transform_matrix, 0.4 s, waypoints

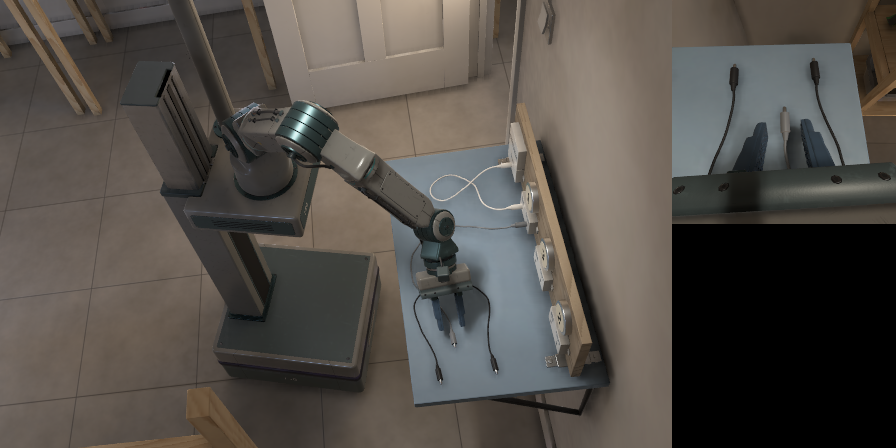R 560 -348 43, 21 -63 -75, -95 -33 0, 35. Camera 635 -1036 1503, -21 52 -83, 97 18 -14
matrix: 0.246 -0.946 0.213 0.560 -0.709 -0.325 -0.626 -0.348 0.661 0.003 -0.750 0.043; gripper: 0.035

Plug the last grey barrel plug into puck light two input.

matrix: 0.249 -0.943 0.219 0.564 -0.706 -0.332 -0.626 -0.359 0.663 0.000 -0.749 0.025; gripper: 0.024
